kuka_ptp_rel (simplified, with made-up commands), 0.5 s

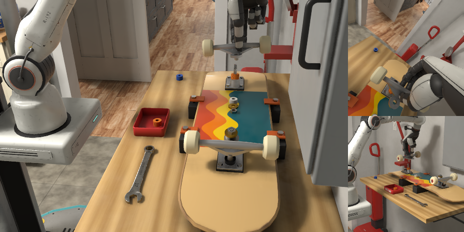R joints -8 27 67 -2 97 -115, 652 177 203, 4 -17 -98, 0 99 -17, 12, tips 22 50 175, 34 84 177, 9 84 177, -14 61 80, -31 59 72. Torso joints 492. Base. Camera 647 -902 573, -16 85 -50, 99 16 -4

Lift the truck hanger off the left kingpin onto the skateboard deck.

PTP_REL {A1 17.99, A2 -0.46, A3 7.26, A4 13.00, A5 7.37, A6 -25.74}
GRIP(0.0)
